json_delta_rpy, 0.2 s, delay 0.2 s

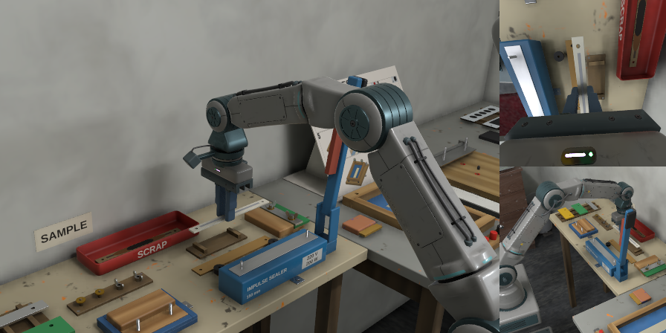R 665 67 101, 1 0 -100, 99 13 1, 17. Camera -312 742 727, 73 -55 -40, -59 -81 3

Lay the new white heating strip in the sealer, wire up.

{"arm": {"position": {"x": -42.3, "y": -8.6, "z": -0.8}, "grip": 0.00}}
